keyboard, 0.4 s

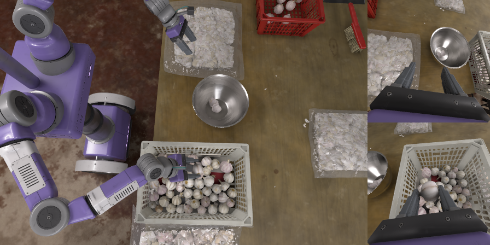R 54 939 91, 69 72 5, 11 -4 -99, 48. L 37 868 597, 57 78 -27, -25 -15 -96, 66. Camera 1133, 1 96 28, 100 -1 0

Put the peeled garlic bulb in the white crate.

R> a13 f12 s43 i2 e14 j6 x5
